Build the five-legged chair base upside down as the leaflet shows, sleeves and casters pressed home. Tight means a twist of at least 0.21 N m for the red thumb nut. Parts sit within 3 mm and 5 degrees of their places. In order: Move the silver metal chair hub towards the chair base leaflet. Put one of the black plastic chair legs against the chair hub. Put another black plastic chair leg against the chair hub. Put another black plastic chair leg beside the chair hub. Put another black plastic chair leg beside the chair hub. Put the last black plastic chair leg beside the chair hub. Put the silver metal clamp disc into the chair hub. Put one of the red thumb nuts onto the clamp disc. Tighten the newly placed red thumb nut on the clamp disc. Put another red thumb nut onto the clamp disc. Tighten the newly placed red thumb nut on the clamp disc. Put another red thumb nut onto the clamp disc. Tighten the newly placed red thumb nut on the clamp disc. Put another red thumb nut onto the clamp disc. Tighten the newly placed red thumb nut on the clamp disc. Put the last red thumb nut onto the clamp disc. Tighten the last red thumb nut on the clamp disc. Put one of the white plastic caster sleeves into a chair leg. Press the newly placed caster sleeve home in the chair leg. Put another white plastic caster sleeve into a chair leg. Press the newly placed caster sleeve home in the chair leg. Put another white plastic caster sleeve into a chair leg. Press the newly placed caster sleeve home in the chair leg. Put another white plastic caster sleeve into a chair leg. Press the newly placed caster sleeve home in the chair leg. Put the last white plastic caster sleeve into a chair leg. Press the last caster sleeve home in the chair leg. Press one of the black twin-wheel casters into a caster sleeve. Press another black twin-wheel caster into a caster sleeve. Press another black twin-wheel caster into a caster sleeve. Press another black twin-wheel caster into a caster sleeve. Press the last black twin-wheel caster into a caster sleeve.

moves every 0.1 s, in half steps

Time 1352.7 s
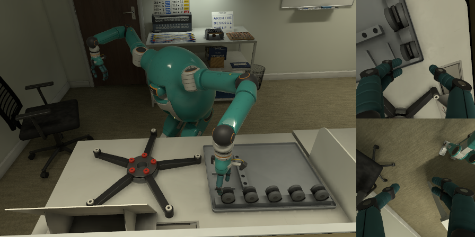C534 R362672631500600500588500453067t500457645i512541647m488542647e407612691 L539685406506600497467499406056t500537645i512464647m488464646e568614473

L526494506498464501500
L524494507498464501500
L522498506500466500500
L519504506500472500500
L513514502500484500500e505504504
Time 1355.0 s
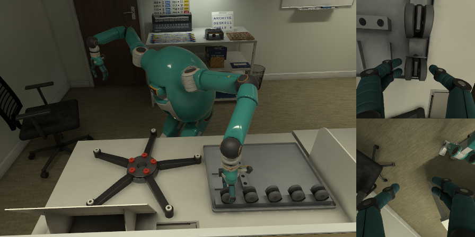C534 R362672631500600500588500453067t500457645i512541647m488542647e407612691 L546699407508600500502500400054t500536645i512465647m488465646e567615472

Lt500495500i500505500
Lt500495500i500505500m500505500
Lt500495500i500505500m500505500
Lt500495500i500505500
Lt500498500i500506500m500505500
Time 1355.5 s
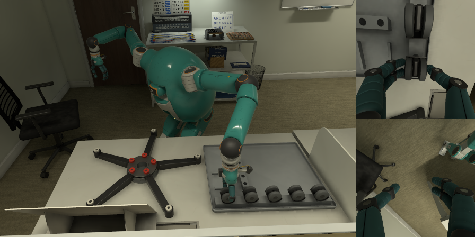C534 R362672631500600500588500453067t500457645i512541647m488542647e407612691 L546699407508600500502500400041t500529646i512472647m488471646e567615472

Lt500492498i500506498m500505499
Lt500477492i500517495m500516496
Lt500464483i500527490m500526490
Lt500461480i500530488m500530488
Li500532487m500531487
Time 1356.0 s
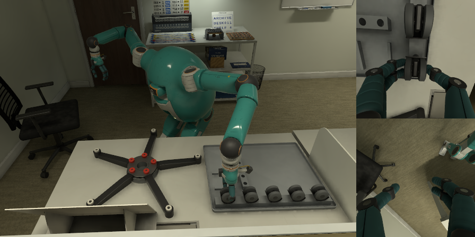C534 R362672631500600500588500453067t500457645i512541647m488542647e407612691 L546699407508600500502500400036t500526645i512473647m488473646e567615472

hold
hold
L498478501
L497456499
L497446499
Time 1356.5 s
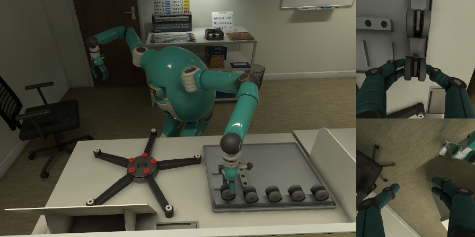C534 R362672631500600500588500453067t500457645i512541647m488542647e407612691 L546693407508600500502500400036t500526644i512473647m488473646e568614473

L492446502
L467458515502502499500
L440472528503506501500
L423480538501506502500e502504499
L412484543501506502500e498506496
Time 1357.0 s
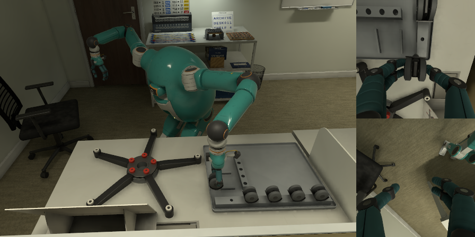C534 R362671631500600500588500453067t500457645i512541647m488542647e407612691 L532684414507600501498501400036t500526644i512473647m488473646e569614475

L408484545501508502500
L408486545501508502500
L408486545501508502500
L408486545501508502500
L407486546501506502500
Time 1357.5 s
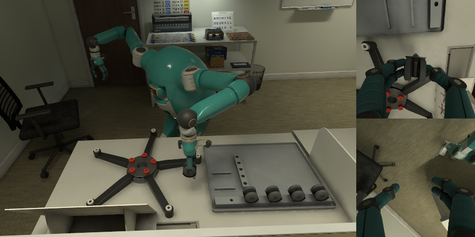C534 R362672631500600500588500453067t500457645i512541647m488542647e407612691 L506680426506600500491501400036t500526644i512473647m488473646e564613470

L407486546501506502500
L408488545501508502500
L408490545501508502500
L408492545501508502500
L408492545501508502500e439492472
